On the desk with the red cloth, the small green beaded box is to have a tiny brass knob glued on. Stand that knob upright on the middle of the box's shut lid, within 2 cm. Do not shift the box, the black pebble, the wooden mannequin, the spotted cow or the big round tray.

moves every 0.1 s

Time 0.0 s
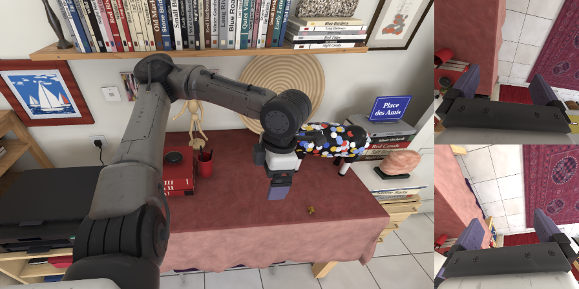C539 R597586243500600500508500400094e566555168 L530594331500600500508500400094e462550376 E586540

hold
B500500502
B500500507
B500500514
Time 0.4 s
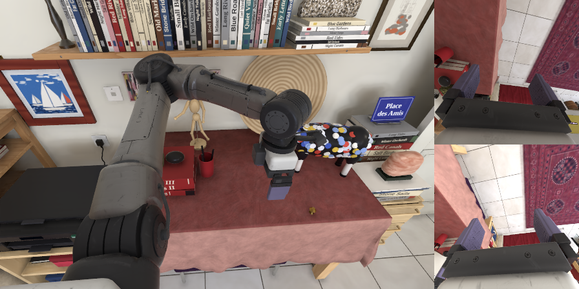C539 R597586243500600500508500400094e566555168 L530594331500600500508500400094e463550376 E586540

B500500521
B500500528
B500500535
B500500541
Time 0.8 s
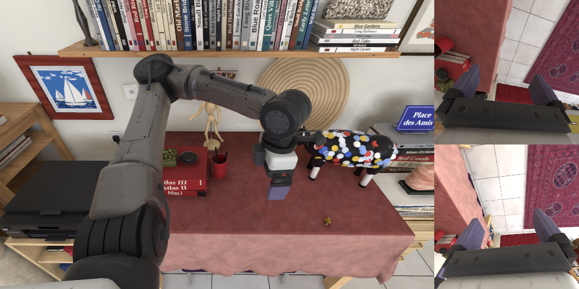C539 R597586243500600500508500400094e566555168 L530594331500600500508500400094e462550376 E586540

B500500547
B500500554
B500500559
B500500564
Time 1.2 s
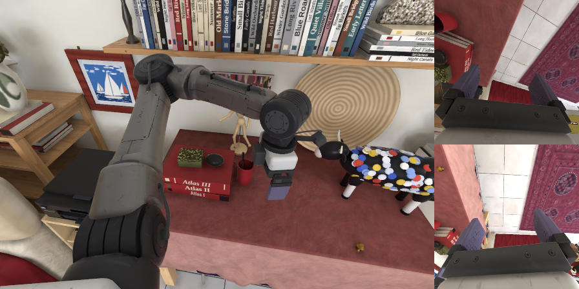C539 R597586243500600500508500400094e565555166 L530594331500600500508500400094e466550376 E586540

B500500568
B500500573
B500500577
B500500579
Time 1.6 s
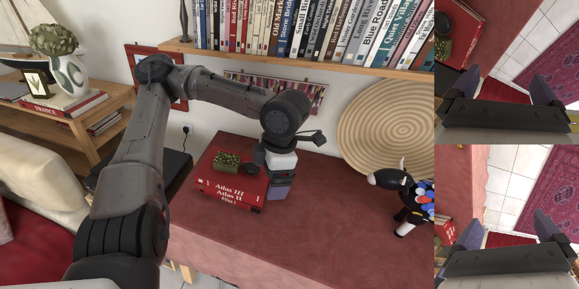C539 R597586243500600500508500400094e564555165 L530594331500600500508500400094e467550376 E586540

B500500582
B500500584
B500500585
B500500586
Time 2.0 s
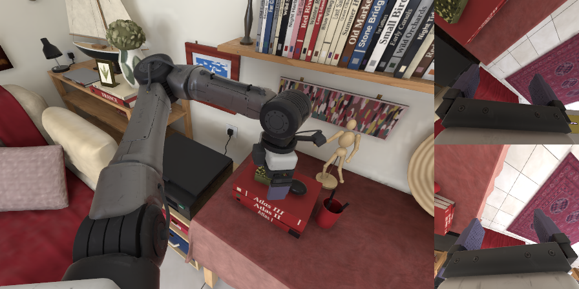C539 R597586243500600500508500400094e564555165 L530594331500600500508500400094e467550376 E586540

B500500587
B500500587
B500500585
B500500584
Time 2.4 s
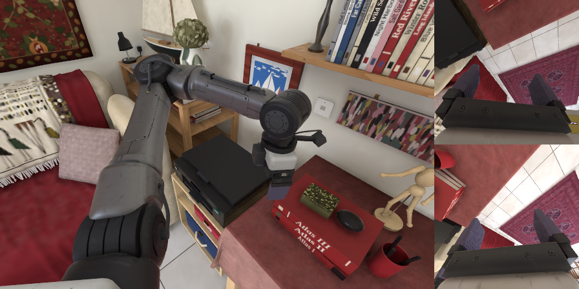C539 R597586243500600500508500400094e566555168 L530594331500600500508500400094e462550376 E586540

B500500581
B500500578
B500500575
B500500572
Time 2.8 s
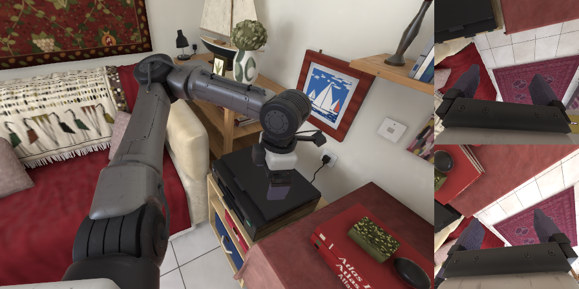C539 R597586243500600500508500400094e565555165 L530594331500600500508500400094e466550376 E586540

B500500568
B500500563
B500500558
B500500552
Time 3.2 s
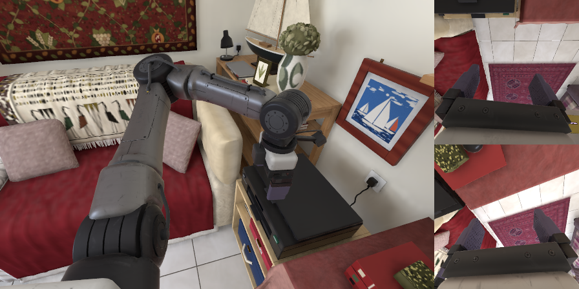C539 R597586243500600500508500400094e565555166 L530594331500600500508500400094e465550376 E586540

B500500546
B500500540
B500500533
B500500526
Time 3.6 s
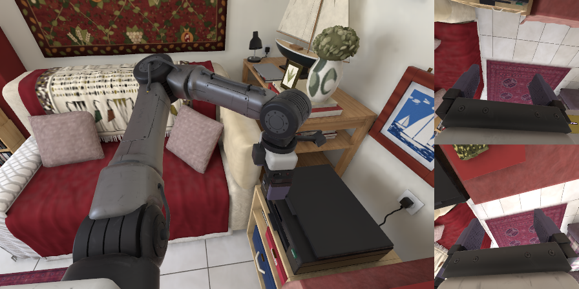C539 R597586243500600500508500400094e566555167 L530594331500600500508500400094e464550376 E586540

B500500519
B500500513
hold
hold
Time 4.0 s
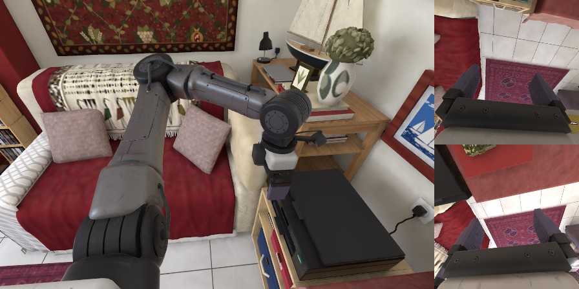C539 R597586243500600500508500400094e566555168 L530594331500600500508500400094e462550376 E586540

hold
E496500
E481501
E456503
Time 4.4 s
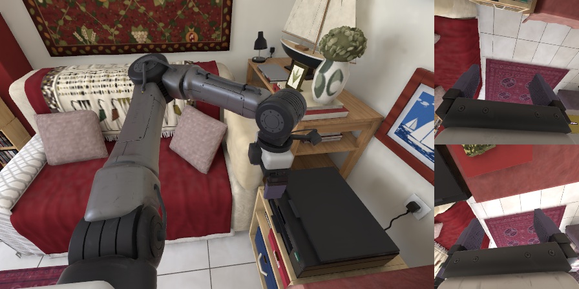C539 R596586246500600500512500401094e569555171 L526594332500600500511500401094e457550374 E584540

E427505
E398508
E373509
E352511
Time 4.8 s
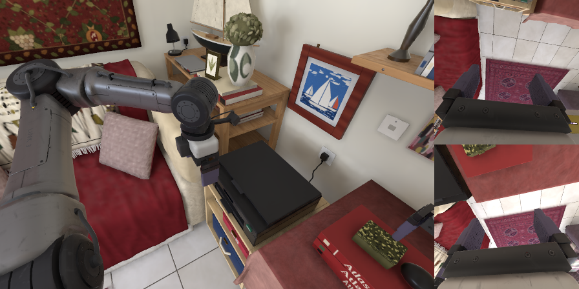C541 R580585286500600500552500415094e587554206 L481593334500600500552500415094e400549343 E559542

E338512
E329512
E328512
E333512
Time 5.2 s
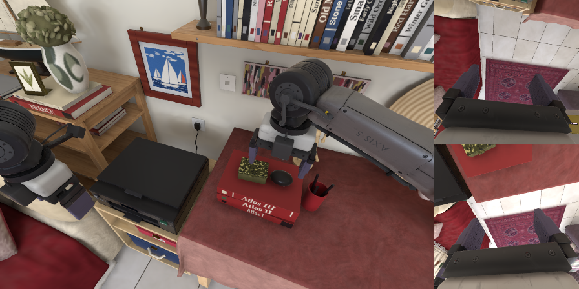C544 R523584325500600500596500471094e581553270 L416592296500600500596500471094e350548249 E517545

E345511
E364510
E388508
E416506
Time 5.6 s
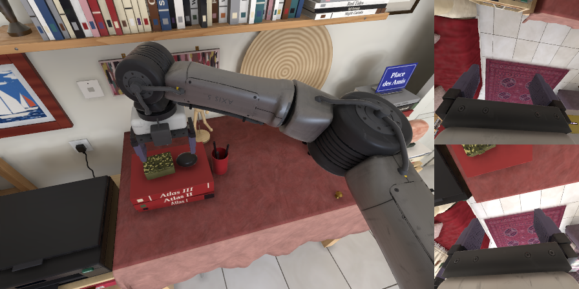C547 R468584323500600500596500527094e547552308 L394591241500600500596500527094e363547165 E485547

E447504
hold
hold
hold
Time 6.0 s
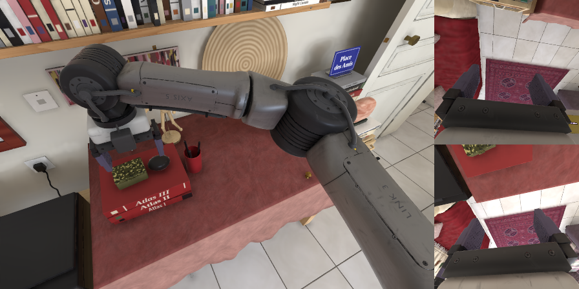C547 R456583318500600500592500540094e536552314 L394591227500600500592500540094e374547147 E477548

hold
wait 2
R512505504501500500462
R525511508502501500500
R538516512502501501500
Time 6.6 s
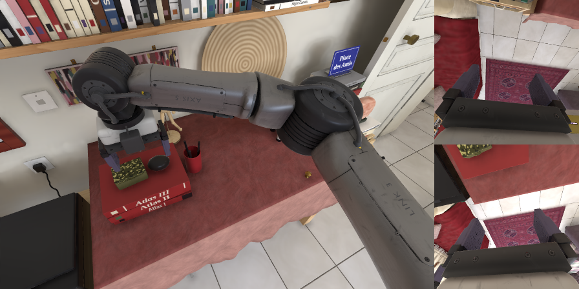C547 R459585319500600501592500540094e541553316 L394591226500600500592500540094e374547147 E477548

R545519514503501501500
R549521516504502501500
R550521516505502502500
R550521516505502502500
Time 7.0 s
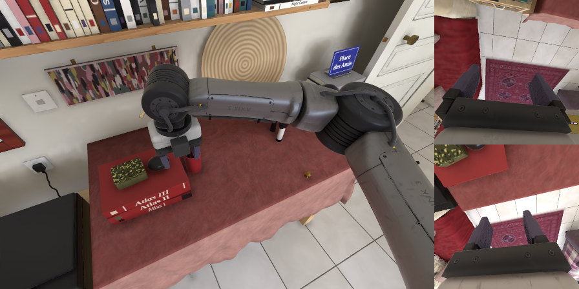C547 R480594326497600507593500538056e563559320 L394591226500600500592500540094e374547147 E477548

R550521516505502501500
R550521517505502501500
R550521517505502501500
R550521516506502502500e552510489
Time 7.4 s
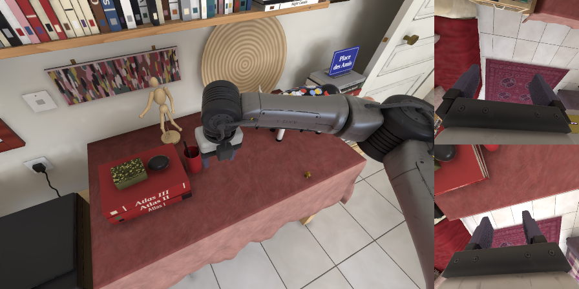C547 R502603333495599515594499535056e585564319 L394591227500600500592500540094e374547147 E477548

R550521516506502502500e550509486
R551521517506503502500
R550521517506503502500
R550521516506502502500
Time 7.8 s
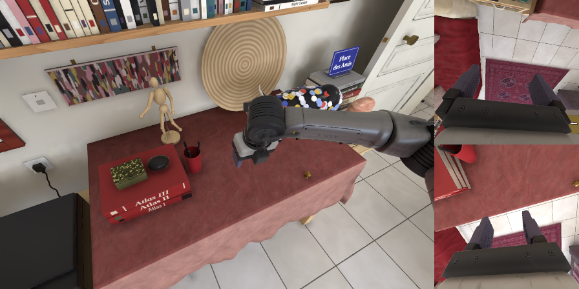C547 R520611340493597523595499532056e606569312 L394591227500600500592500540094e374547147 E477548

R550521516506502501500
R550521516505502501500
R550520516505502502500
R550520516506502502500
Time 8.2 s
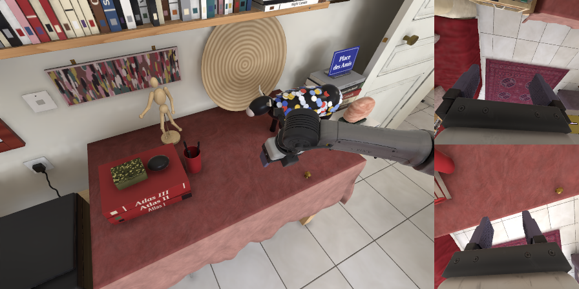C547 R544621348491594532596499529056e623574301 L394591226500600500592500540094e374547147 E477548

R550521516506502501500
R549522516505502501500
R549523516504502502500
R549525516504502502500
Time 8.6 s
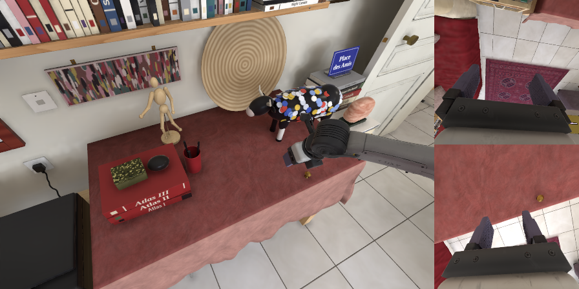C547 R565630355490592539597500526056e636576289 L394591226500600500592500540094e374547147 E477548

R547528515504502501500
R544533513
R539536512
R532537510
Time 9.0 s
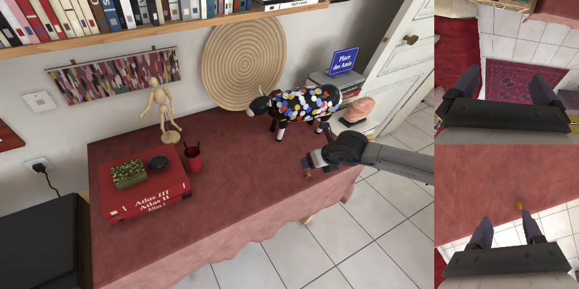C547 R582642360490590542597500524056e641578283 L394591226500600500592500540094e374547147 E477548

R523535507
R513530503
R505523501e497503504
R501513501e497500504
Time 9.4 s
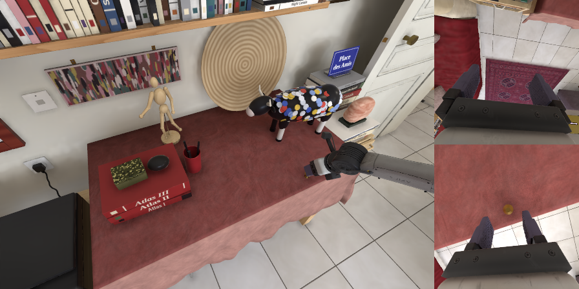C547 R591657362490590542597500524056e640580284 L394591226500600500592500540094e374547147 E477548

hold
hold
hold
hold
hold
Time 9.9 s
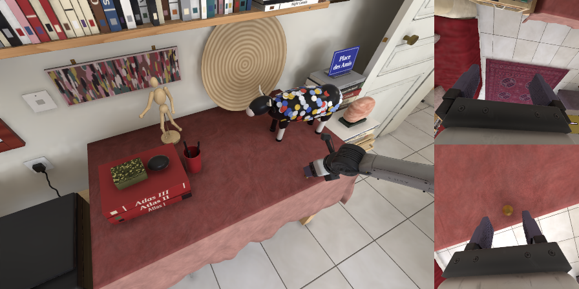C547 R591658363490590542597500524056e639580285 L394591226500600500592500540094e374547147 E477548

hold
R499500500
hold
hold
hold
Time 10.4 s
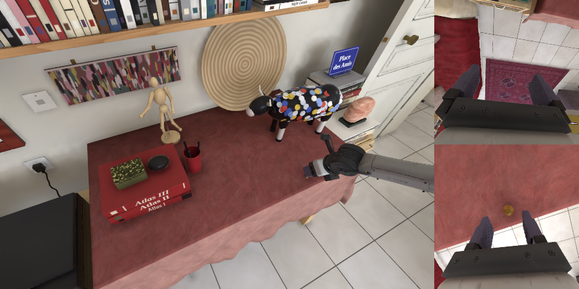C547 R591658363490590542597500524056e639580285 L394591226500600500592500540094e374547147 E477548

R499511505500500500490
R499521510
R497525512
R497522511
